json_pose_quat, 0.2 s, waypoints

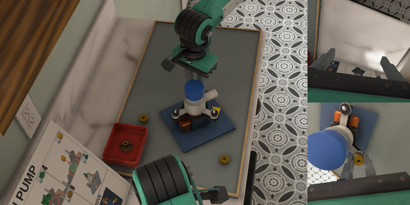R 551 -279 113, 0 0 -100, 85 -53 0, 24. L 573 184 210, 0 0 -100, 0 100 0, 110. Base. Camera 495 464 980, 15 -60 -78, -99 -11 -10
{"right": {"position": [0.551, -0.279, 0.113], "rotation": [0.002, -0.875, -0.483, -0.001], "gripper": 0.024}, "left": {"position": [0.573, 0.184, 0.210], "rotation": [0.001, 0.000, -1.000, 0.000], "gripper": 0.110}, "base": [0.000, 0.000, 0.000]}

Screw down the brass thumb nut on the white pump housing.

{"right": {"position": [0.552, -0.279, 0.112], "rotation": [0.004, -0.966, -0.257, 0.003], "gripper": 0.000}, "left": {"position": [0.574, 0.184, 0.210]}}
